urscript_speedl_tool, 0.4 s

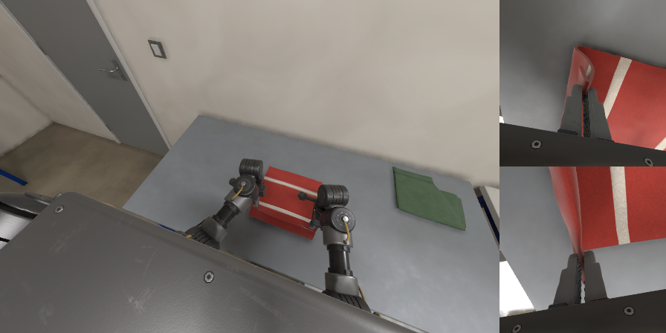R 255 728 230, -6 99 -14, 37 15 91, 6. L 28 727 324, 10 97 -20, 38 15 91, 4. Base. Head 20 54. Camera 1626, 0 81 58, 100 0 0

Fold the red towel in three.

speedl(in_tool([0.001, 0.079, 0.009, 0.07, 0.00, 0.00]), a=5) # right
rq_move(255) # right
speedl(in_tool([0.001, 0.078, 0.010, 0.07, -0.01, -0.03]), a=5) # left
rq_move(255) # left
set_base([0.000, 0.000, 0.000])
set_head([0.00, 0.00])
